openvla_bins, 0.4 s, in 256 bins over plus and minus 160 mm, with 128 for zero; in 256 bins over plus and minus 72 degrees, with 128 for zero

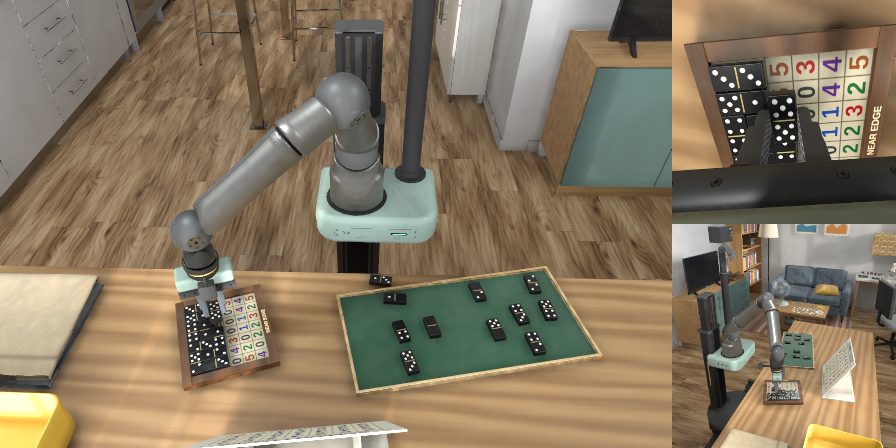R -258 178 1104, 3 75 67, 96 -21 20, 24. Base. Camera 912, -3 -75 -66

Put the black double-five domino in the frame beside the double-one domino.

128 134 134 128 128 128 37 128 128 128
